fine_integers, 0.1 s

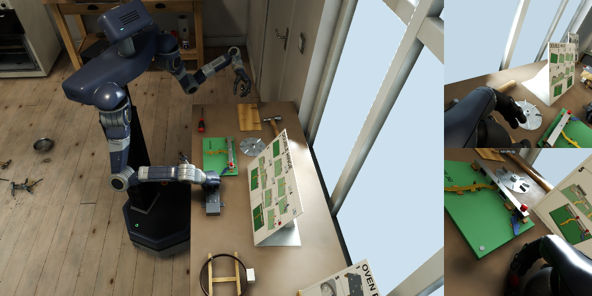R 425 -120 865, -8 7 -99, 64 77 1, 27, tips 15 26 124, 24 68 125, 6 67 125, -10 40 66, -21 40 59. L 386 376 1040, -7 -82 -57, -100 9 0, 22, tips 15 -29 124, 24 -65 125, 6 -66 125, -10 -40 66, -22 -39 59. Base. Camera 807 -908 2077, -25 63 -74, 93 37 0
42500,-11969,86526,-10344,-28628,-617,2708,1495,2558,12450,2370,6786,12536,617,6746,12494,-971,3967,6621,-2107,3956,5949,38577,37565,104007,15543,-17043,8110,2200,1467,-2851,12430,2395,-6530,12549,646,-6572,12492,-979,-4033,6564,-2170,-3896,5907,0,0,0

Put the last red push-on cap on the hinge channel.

42471,-11965,86462,-10371,-28602,-596,2145,1495,3058,12450,2370,6286,12536,613,6349,12494,-976,3959,6619,-2174,3964,5899,38568,37554,104010,15544,-17044,8111,2216,1464,-2859,12430,2388,-6617,12544,648,-6576,12489,-981,-4036,6522,-2133,-3908,5860,-3,6,-4
